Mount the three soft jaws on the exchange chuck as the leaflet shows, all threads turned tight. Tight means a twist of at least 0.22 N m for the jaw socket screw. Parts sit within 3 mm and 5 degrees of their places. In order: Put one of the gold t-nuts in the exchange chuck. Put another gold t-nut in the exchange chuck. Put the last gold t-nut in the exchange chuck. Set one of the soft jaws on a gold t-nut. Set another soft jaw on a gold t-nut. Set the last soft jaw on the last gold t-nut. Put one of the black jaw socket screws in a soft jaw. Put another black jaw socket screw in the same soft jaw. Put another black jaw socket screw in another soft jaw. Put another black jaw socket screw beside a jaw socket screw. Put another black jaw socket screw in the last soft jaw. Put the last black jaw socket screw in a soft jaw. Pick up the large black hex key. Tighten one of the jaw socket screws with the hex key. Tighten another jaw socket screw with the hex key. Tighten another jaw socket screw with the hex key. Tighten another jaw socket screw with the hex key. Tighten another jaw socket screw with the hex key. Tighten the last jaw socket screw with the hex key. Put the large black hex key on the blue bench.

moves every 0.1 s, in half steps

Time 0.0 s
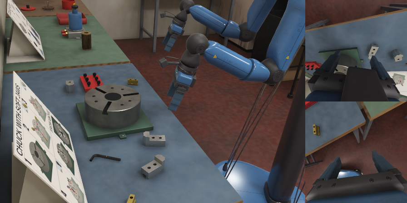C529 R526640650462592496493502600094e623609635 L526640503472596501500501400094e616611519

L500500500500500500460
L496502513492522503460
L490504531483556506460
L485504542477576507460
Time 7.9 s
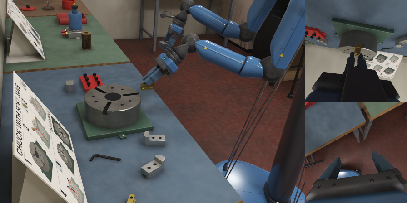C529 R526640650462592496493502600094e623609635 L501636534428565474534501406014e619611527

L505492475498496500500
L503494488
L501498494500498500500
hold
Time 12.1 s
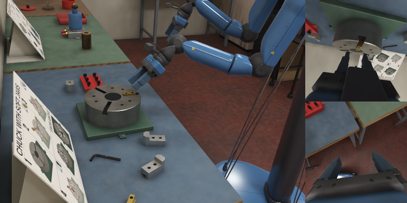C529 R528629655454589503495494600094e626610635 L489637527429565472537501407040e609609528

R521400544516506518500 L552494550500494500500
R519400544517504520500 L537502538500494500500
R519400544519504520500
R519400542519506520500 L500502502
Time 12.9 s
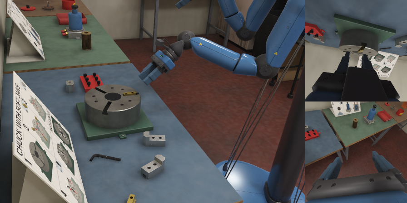C529 R538583674431566528508469595094e623608640 L499635536430565469541500409040e614610529

R505476509
hold
hold
hold
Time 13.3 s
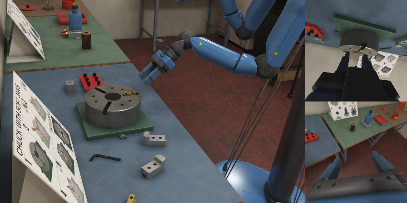C529 R539580675429564530510468594094e622608640 L499635536430565469541500409040e614610529

B501500501
B503501504
B506502508
B510503512
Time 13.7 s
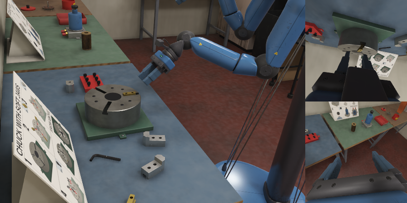C529 R537580674429564529509468594094e620608640 L498635534431564468542500409040e614610528

R496500499 B514504517
B516505521
B519505524
B522506528
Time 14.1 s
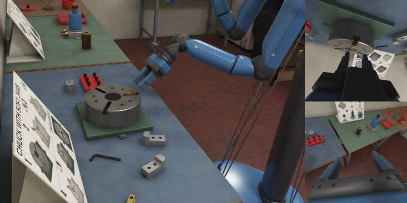C529 R523580664427564524503468595094e609608636 L493635523433565464548500412040e609610524

B525508531
L500500500 B527509535
B530509538
B532509540
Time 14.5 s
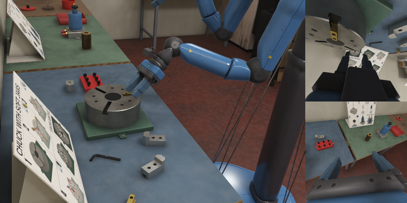C529 R505580650425564517494468595094e590608628 L488635506436564458556500417040e602610517

B533510542
B534511544
B536512546
B537512547
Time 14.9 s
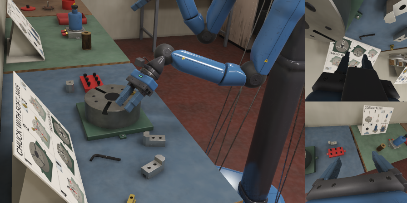C529 R477580622424564506480468593094e568608615 L483635477443565449567500426040e595610507

B538512548
B538512548
B538512549
B537512548
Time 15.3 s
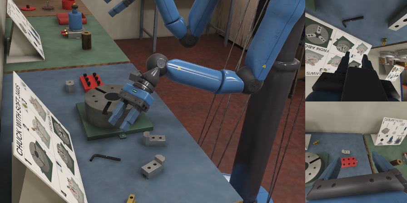C529 R454580590424564495467468589094e545608597 L482636448452565441578500437040e588610494

B537512547
B536512546
B535511546
B534510544
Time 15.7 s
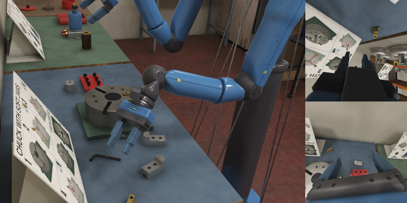C529 R440580561425564485456468584094e526608576 L484635424460565435585500447040e584610481

B533510541
B530509538
B528508536
B526508533
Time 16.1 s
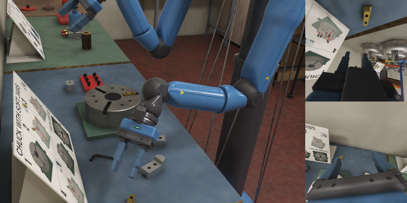C529 R427580528428564475445468577094e513608558 L491636397469565430592500460040e582610470

B523507529
B520506525
B517505522
B514504518
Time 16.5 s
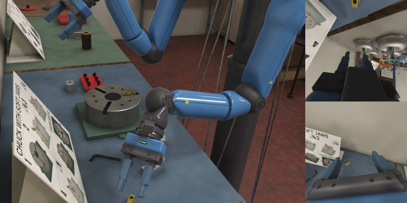C529 R422580507430564469438468572094e505608544 L496636382475565428594500467040e581610462

B511503514
B508502510
B505501506
hold
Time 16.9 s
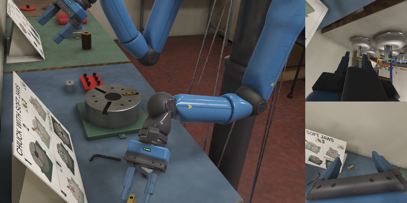C529 R421580499431564467436468570094e502608538 L499636377477565427596501470040e581610459

hold
hold
hold
hold
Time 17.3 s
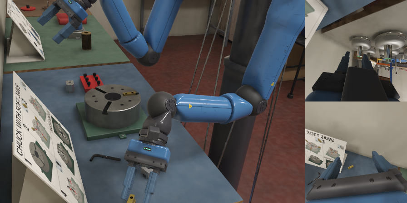C529 R421580499431564467436468570094e502608538 L499635377477565427596500470040e581610459

hold
L499512522500498500500
L498524549500496500500
L501534570500494500500
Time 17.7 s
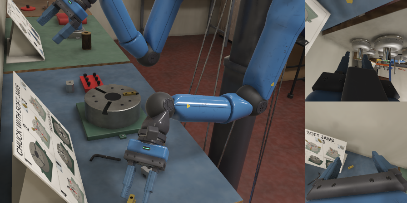C529 R421580499431564467436468570094e502608538 L498637380478565427596501471040e582611461

L500542583500494500500
L499546587500494500500
L498546583500492500500
L496538569500494500500
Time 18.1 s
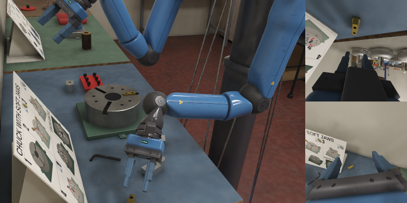C529 R421580499431564467436468570094e502608538 L498648401482564425597501477040e586611466

L498530553500496500500
L500516530
L499504512
hold
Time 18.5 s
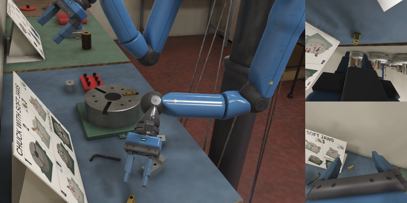C529 R421580499431564467436468570094e502608538 L498652408483564425598501479040e586612467

hold
hold
L500500500
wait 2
L493514493
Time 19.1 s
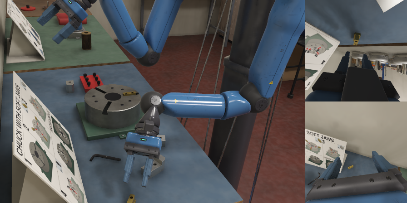C529 R421580499431564467436468570094e502608538 L498652408483564425598501479040e586612467

L484530486500502498500
L486538482
L492538483
L499534488
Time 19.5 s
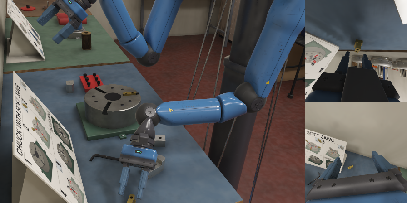C529 R421580499431564467436468570094e502608538 L495660405483564425598500478040e582611465

L499526492
L500512496
hold
L500500500
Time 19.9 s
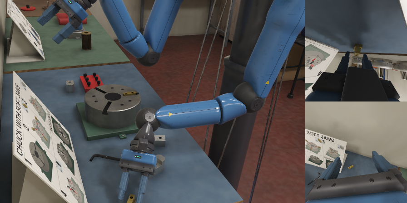C529 R421580499431564467436468570094e502608538 L495663403483564425598500478040e581611465

hold
L500500500500500500460
hold
hold
hold
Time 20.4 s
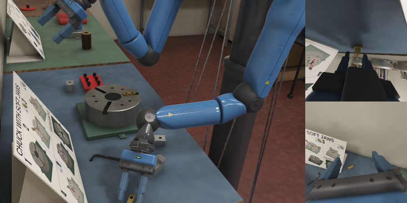C529 R421580499431564467436468570094e502608538 L495663403483564425598500478034e581611465

hold
hold
hold
hold
L500494500
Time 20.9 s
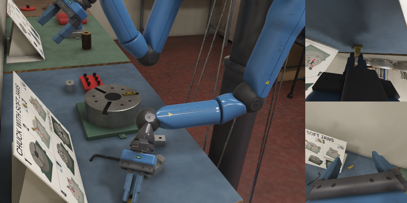C529 R421580499431564467436468570094e502608538 L495663403483564425598500478013e581611465

L500472500
L499452504504496503500
L493450525520480518500
L486460546536462532500
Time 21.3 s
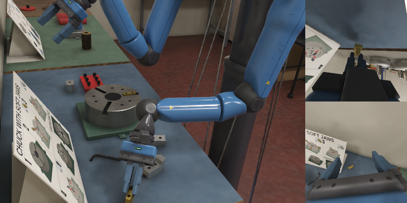C529 R421580499431564467436468570094e502608538 L494655406484569429599507485013e582611465

L479472561545450537500
L476484567549442538500
L474490570551434534500
L476492569552432528500
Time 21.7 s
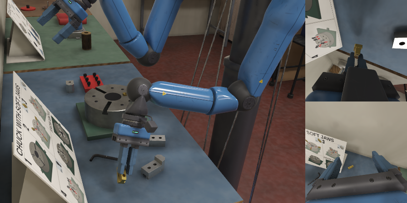C529 R421580499431564467436468570094e502608538 L490651420488586451589531533013e574609464

L476490569551430524500
L476488569549426518500
L477486571548424512500
L478486571547422506500
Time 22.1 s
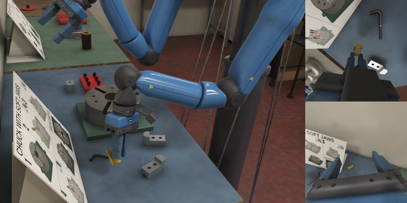C529 R421580499431564467436468570094e502608538 L484649435494598481552520583013e565606462

L478486571546422500500
L477486571546422494500
L478484571545422486500
L478482571542422481500
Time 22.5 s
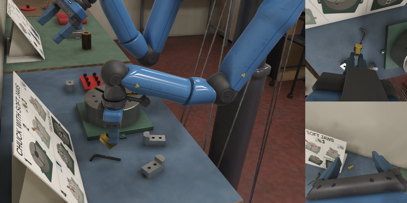C529 R421580499431564467436468570094e502608538 L479646451500599513495487599013e556602460

L476482569539424475500
L477480571541426471500
L478478571540426465500
L478480569537428457500
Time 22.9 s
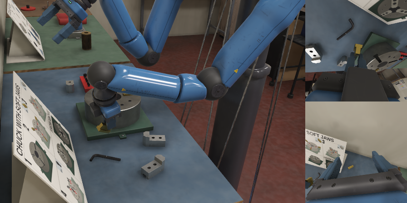C529 R421580499431564467436468570094e502608538 L475642464505592539446469578013e549597458

L476478569537434453500
L476478567536438449500
L481480559530446450500
L484484548523458457500
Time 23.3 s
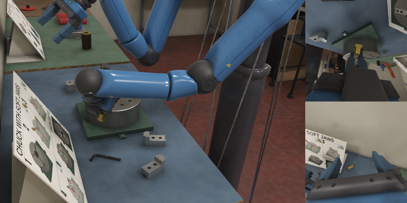C529 R421580499431564467436468570094e502608538 L470637481511573568406486530013e542592457

L488488536516472470500
L494490521510484481500
L497496508505492491500
L498498502504496498500
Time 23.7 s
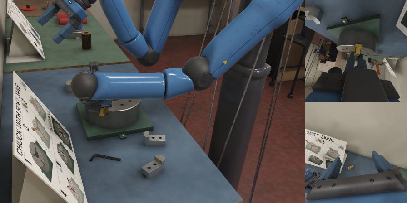C529 R421580499431564467436468570094e502608538 L468636486512565575401500515013e539590457

hold
hold
hold
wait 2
L498514502
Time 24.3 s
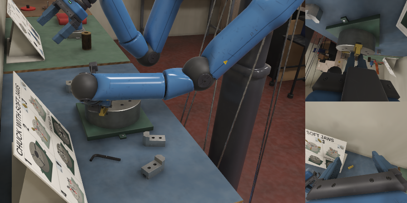C529 R421580499431564467436468570094e502608538 L468636486511564576401500515013e539590457

L496528502
L494532503
L494530501500502500500
L498518500
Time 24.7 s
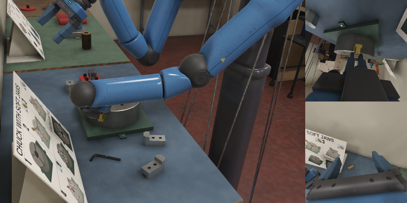C529 R421580499431564467436468570094e502608538 L466642486512564576401500515013e536587457

L500504502
L501500510
L504498518
L505498524
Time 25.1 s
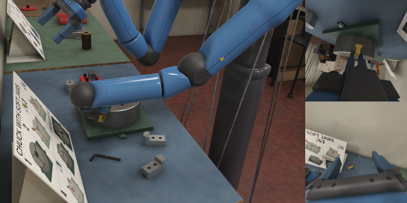C529 R421580499431564467436468570094e502608538 L466643488512564576401500515013e536588458

L506498530
L505498542
L508498551
L508498549
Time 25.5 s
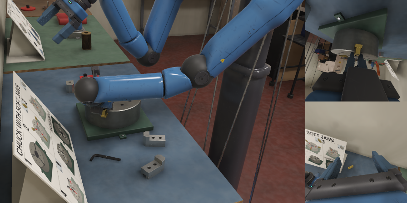C529 R421580499431564467436468570094e502608538 L468643496512564576401500516013e539591462

L507498543
L506498532
L505498522
L501498510
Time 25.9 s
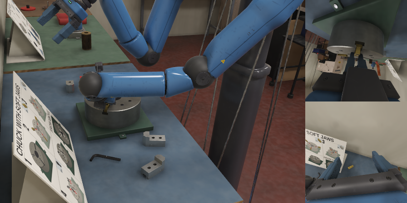C529 R421580499431564467436468570094e502608538 L469643505512564576401500515013e541592465

L500500504
hold
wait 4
R500500502500500500460 L500500504500500500516
R500500502500500500460
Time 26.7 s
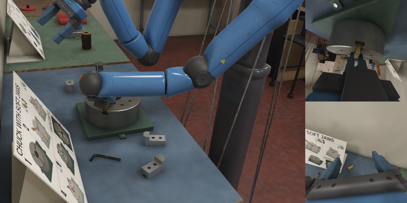C529 R421580499431564467436468570094e502608538 L469643505512564576401500515013e541592465

R500498500500500500460
hold
R500500502500500500460
R500500502500500500463
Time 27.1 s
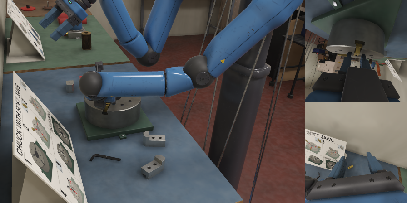C529 R421580499431564467436468570055e502608538 L469643506512564576401500515029e541592465

hold
hold
hold
hold
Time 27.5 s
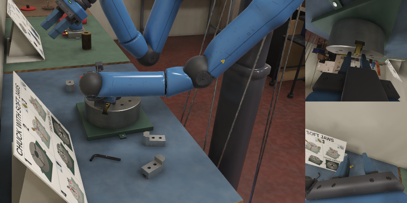C529 R421580499431564467436468570040e502608538 L469643505512564576401500515029e541592465

R498518500510490497500 L500486496
R494552499525474489500 L499466488
R490580497538458483500 L504458465492496503500
R488594497544446479500 L512466434477488507500
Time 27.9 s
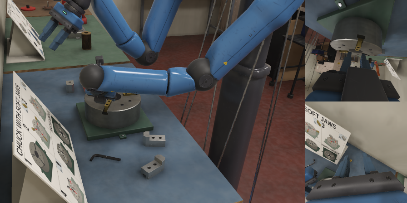C529 R419591499442575467422462551040e501608539 L469637502510566574401499514029e543594464

R490602497541438477500 L521480407465480512500
R490600497538434477500 L529494392456476519500
R492600499532432478500 L532500383452472522500
R492598499525430477500 L534500379451470524500
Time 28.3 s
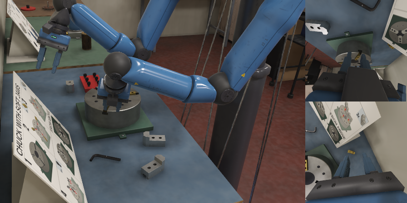C529 R417616498478593471404473489040e494605538 L476635475485587546401485495029e558603462

R490596499519428475500 L532498379453470528500
R488596499513426474500 L530496380455468530500
R490592499505430473500 L530496383457470529500
R492584499499436476500 L527494392461472529500
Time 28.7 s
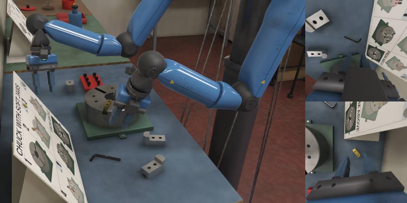C529 R414635498508596474418492443040e483600536 L482634453461591514408463483029e577610463

R492576499497440478500 L526492400465474528500
R494564501496450480500 L527492404467476530500
R494556501492458483500 L527492404470478532500
R496542500492468487500 L525490408472478532500
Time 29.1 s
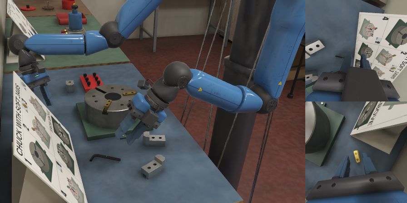C529 R413650498533592479446500416040e470590533 L487632431441580485423439479029e592612467

R498520500497482494500 L524490412474480531500
R500506500 L520492431477484527500
L512496464
hold
